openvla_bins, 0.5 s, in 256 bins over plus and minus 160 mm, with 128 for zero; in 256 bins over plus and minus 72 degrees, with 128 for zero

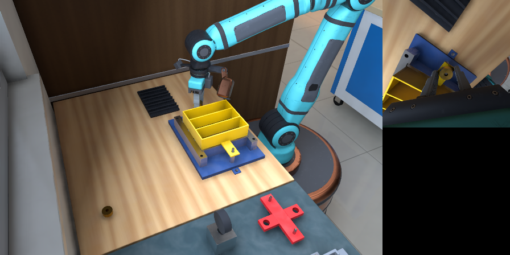R 28 -92 1149, 0 76 65, 29 -62 73, 39. Camera 765, 0 -75 -66

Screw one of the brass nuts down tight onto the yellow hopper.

128 128 128 128 128 128 0
